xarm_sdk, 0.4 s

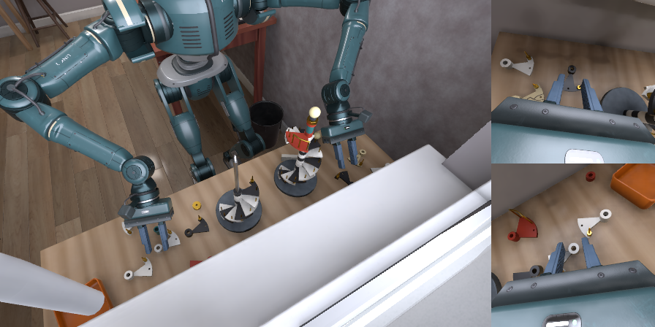R 548 -408 23, 66 -25 -71, -37 -93 -1, 33. L 632 172 63, 70 -15 -70, -21 -98 0, 32. Base. Camera 833 -307 677, -49 29 -82, 53 85 -1
right.set_servo_cartesian([548.0, -408.2, 23.1, -179.0, -44.7, -22.3])
right.set_gripper_position(255)
left.set_servo_cartesian([631.9, 171.7, 63.5, 180.0, -45.5, -12.3])
left.set_gripper_position(249)
base.move(0.0, 0.0, 0.0)

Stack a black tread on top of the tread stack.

right.set_servo_cartesian([548.0, -408.1, 23.2, -179.0, -44.7, -22.3])
right.set_gripper_position(7)
base.move(-0.2, -0.2, 0.0)
